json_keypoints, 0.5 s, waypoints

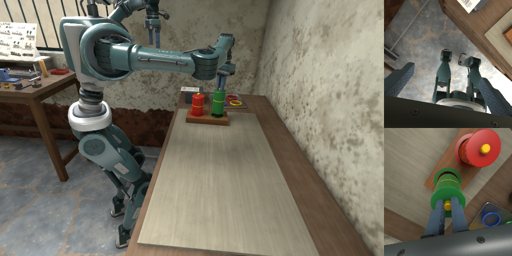R 523 -199 1007, -1 -1 -100, -30 95 0, 12. L 313 163 1160, 0 0 -100, 0 -100 0, 110. Base. Camera -18 -962 1321, 40 76 -51, 90 -44 4
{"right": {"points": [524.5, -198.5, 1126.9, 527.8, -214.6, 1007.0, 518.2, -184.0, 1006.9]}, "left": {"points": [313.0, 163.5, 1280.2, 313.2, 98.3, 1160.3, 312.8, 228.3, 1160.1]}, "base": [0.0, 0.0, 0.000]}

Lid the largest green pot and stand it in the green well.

{"right": {"points": [522.7, -202.2, 1115.8, 524.2, -211.5, 995.8, 518.2, -192.4, 995.9]}, "left": {"points": [312.9, 163.5, 1280.2, 313.1, 98.3, 1160.3, 312.7, 228.3, 1160.1]}, "base": [0.0, 0.1, 0.000]}
